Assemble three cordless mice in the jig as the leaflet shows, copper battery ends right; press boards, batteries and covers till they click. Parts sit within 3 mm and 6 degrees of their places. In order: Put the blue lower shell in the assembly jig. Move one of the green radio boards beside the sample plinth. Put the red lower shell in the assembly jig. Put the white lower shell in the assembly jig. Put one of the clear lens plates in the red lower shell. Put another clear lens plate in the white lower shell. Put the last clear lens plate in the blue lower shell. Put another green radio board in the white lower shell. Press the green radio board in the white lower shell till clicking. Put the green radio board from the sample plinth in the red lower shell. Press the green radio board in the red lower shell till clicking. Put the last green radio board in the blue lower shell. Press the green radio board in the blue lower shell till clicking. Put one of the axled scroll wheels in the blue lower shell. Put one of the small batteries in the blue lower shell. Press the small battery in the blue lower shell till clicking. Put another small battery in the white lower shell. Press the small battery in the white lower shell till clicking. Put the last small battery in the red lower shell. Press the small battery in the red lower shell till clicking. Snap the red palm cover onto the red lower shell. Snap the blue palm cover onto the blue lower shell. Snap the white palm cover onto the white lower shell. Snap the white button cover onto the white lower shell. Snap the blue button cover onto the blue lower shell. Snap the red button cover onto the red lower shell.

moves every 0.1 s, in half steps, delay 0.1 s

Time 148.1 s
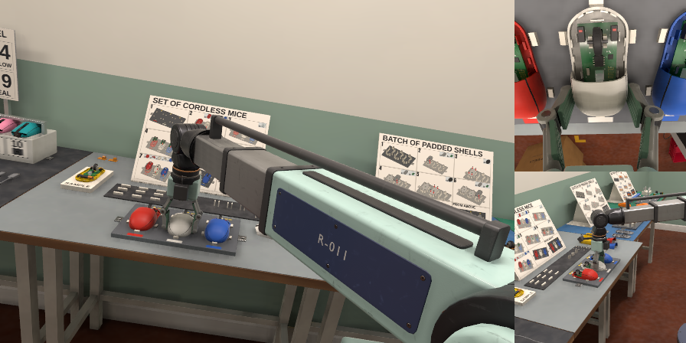C519 R472613451500600501600500499061e485555430

hold
R500500500
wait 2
R500500500500500500511
hold
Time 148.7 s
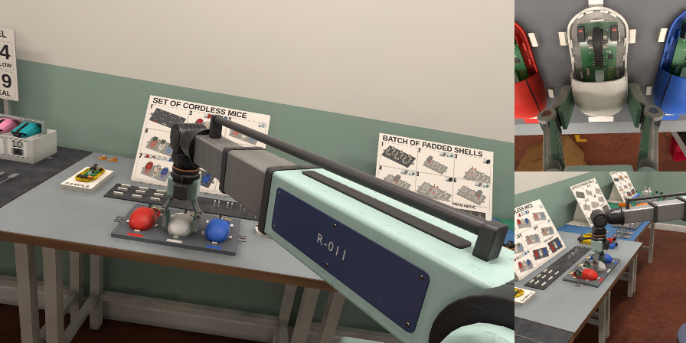C519 R472613451500600500600500498061e485555430

hold
hold
R500492500
R500480500
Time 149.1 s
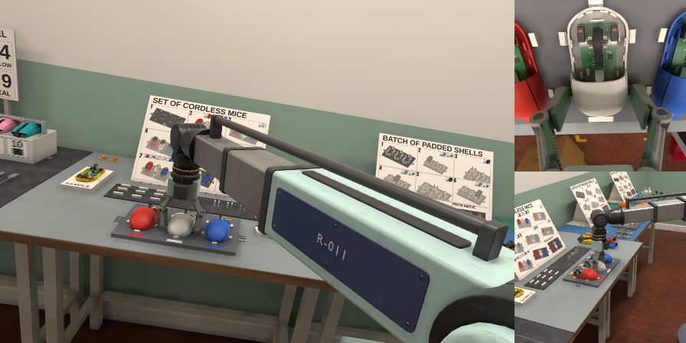C519 R472613451500600500600500498072e485555430

R502462501
R504446501500498500497
R517446506500488500500
R540464513500472500500
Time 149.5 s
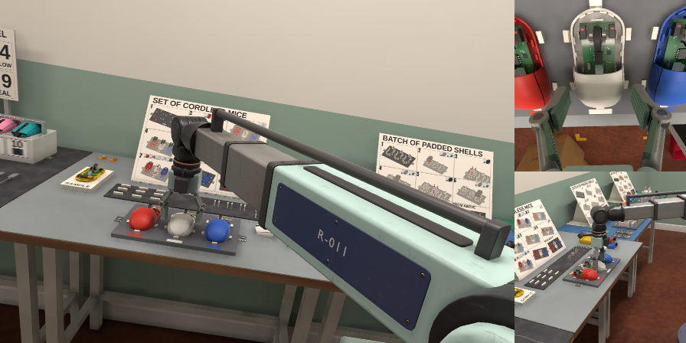C519 R473606451500600500600500499072e486548430

R574484526500450500500
R605496538500430500500
R626500546500414500500
R635502549500408500500
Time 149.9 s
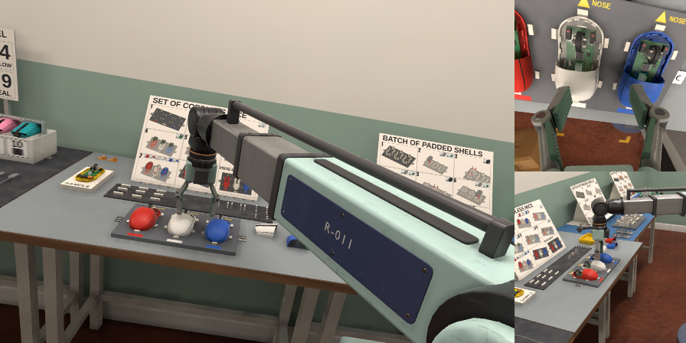C519 R486603456500600500595500531069e500546434

R639500551500404500500
R641500551501404498500
R635502549501406498500
R627508544501414498500
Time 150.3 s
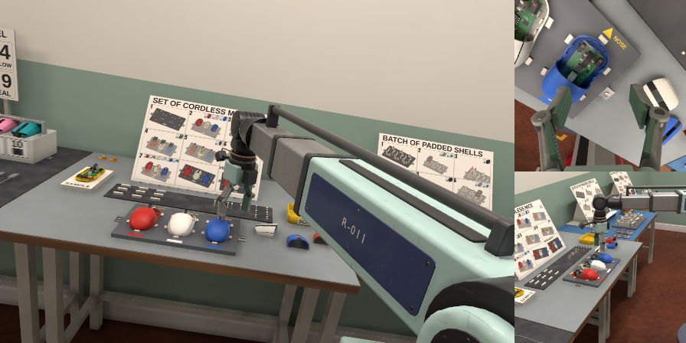C519 R510603465499600500563500577069e521546442

R600514536501430498500
R568516524501452498500
R536512514501474498500
hold
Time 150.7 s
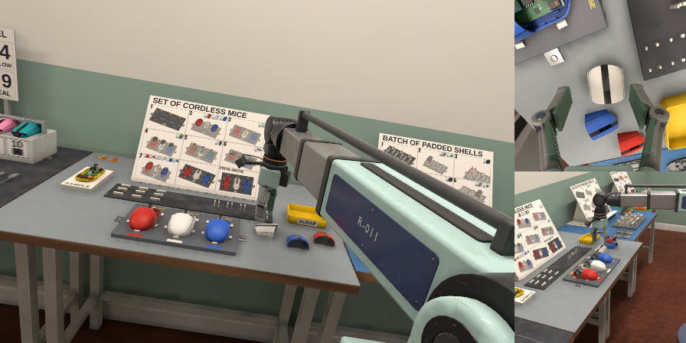C519 R526605470499600500530500595069e532548446

hold
hold
R500512500
R500526500
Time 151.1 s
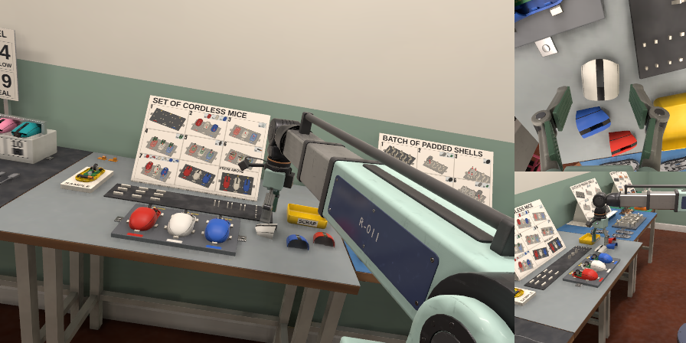C519 R528606471500600500526500597069e533549446

R500542500
R499552502
R499548502
R500538500
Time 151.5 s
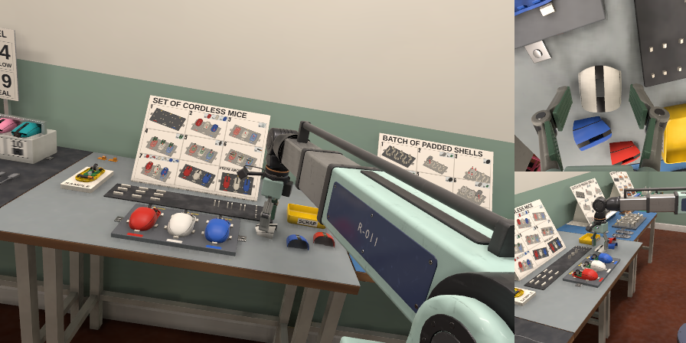C519 R528614471500600500526500597069e533556447

R500522500
R500510500500500500474
hold
hold
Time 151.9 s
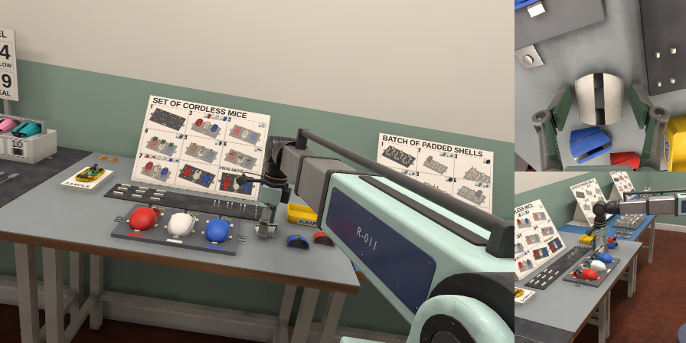C519 R528617471500600500526500596057e533558447

R500500500
R500500500
R500490500
R496476499500502500500
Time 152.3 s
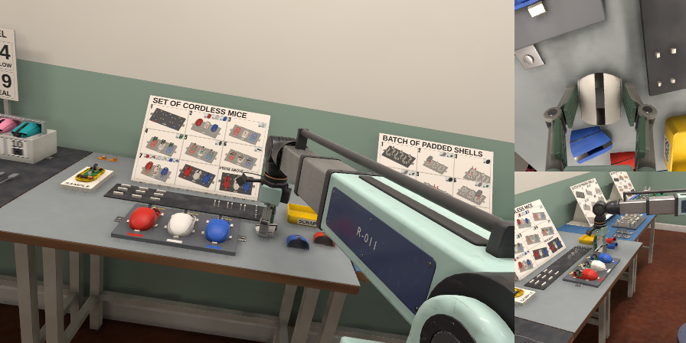C519 R528617471500600500526500597052e533558447

R482448497500512500500
R461428496500526500500
R428428492500548500500
R401444490500568500500
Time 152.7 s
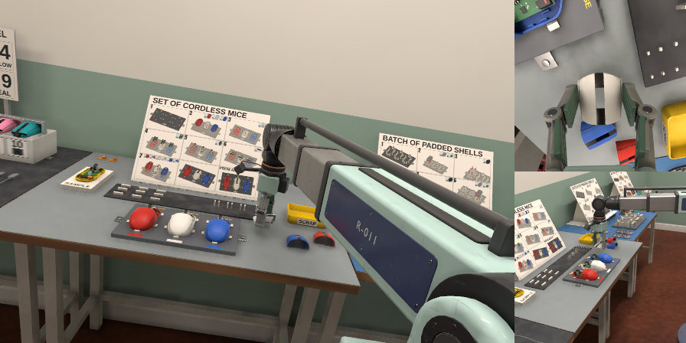C519 R522606470500600500539500592052e528549446

R376468487500582500500
R366486487500590500500
R362496486499594502500
R364500487499594502500
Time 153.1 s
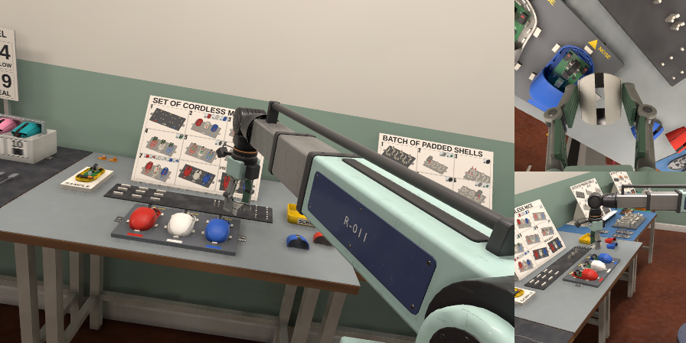C519 R500602468501600500580499560052e508545445

R366500486499592502500
R375500487500588500500
R397502489500572500500
R426506493500552500500
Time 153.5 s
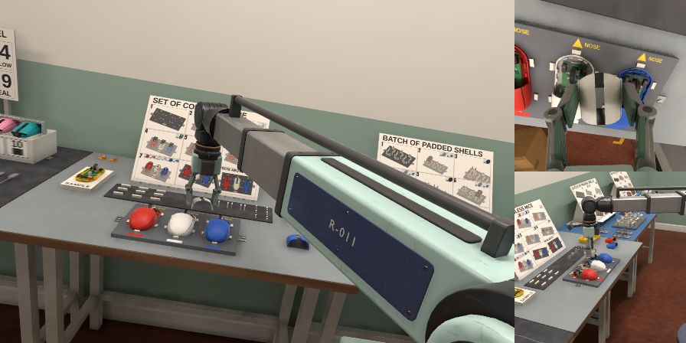C519 R477602466501600500599499512052e489545444

R461512496501528503500
R482516497501512503500
R496512499
R500506500
